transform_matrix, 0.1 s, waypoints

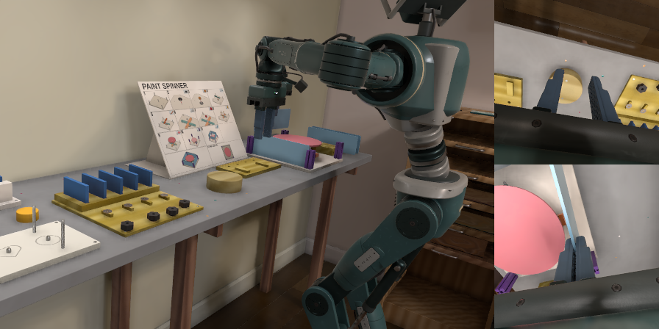R 561 -131 155, 0 0 -100, 100 -7 0, 2. L 280 382 179, 0 0 -100, -1 100 0, 34. Base. Camera -314 1342 389, 53 -81 -25, -81 -57 10
right matrix: 0.072 0.997 -0.002 0.561 0.997 -0.072 0.004 -0.131 0.004 -0.002 -1.000 0.155; gripper: 0.002
left matrix: -1.000 -0.010 0.001 0.280 -0.010 1.000 0.000 0.382 -0.001 0.000 -1.000 0.179; gripper: 0.034
base: 0.000 0.000 0.000

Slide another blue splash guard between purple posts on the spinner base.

right matrix: 0.030 1.000 -0.002 0.565 1.000 -0.030 0.004 -0.124 0.004 -0.002 -1.000 0.146; gripper: 0.000
